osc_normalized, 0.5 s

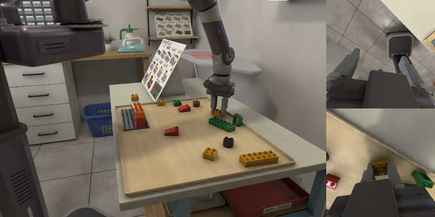R 467 -438 21, 0 0 -100, -6 -100 0, 31. L 411 261 312, -1 0 -100, -27 -96 0, 94. Base. Camera -341 -677 362, 79 49 -37, 52 -85 -2

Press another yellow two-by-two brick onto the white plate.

[-0.231, 0.380, 0.272, 0.004, 0.008, 0.287, 0.60, 0.000, 0.000, 0.000, 0.000, 0.000, 0.000, -1.00, 0.000, 0.000, 0.000]
